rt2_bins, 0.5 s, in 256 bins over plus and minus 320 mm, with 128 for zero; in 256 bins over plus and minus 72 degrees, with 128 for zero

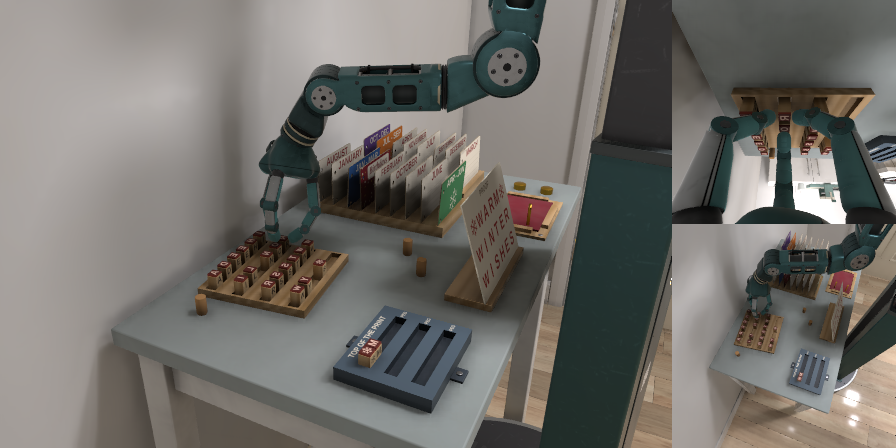R 368 211 46, -11 39 -91, -96 20 20, 24, tips 0 -20 153, 18 10 153, -18 10 153. Base. Camera -238 854 472, 55 -72 -43, -80 -60 -1

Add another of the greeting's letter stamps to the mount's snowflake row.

0 128 128 126 128 128 128 228 128 129 127 127 127 128 129 127 127 128 128 128
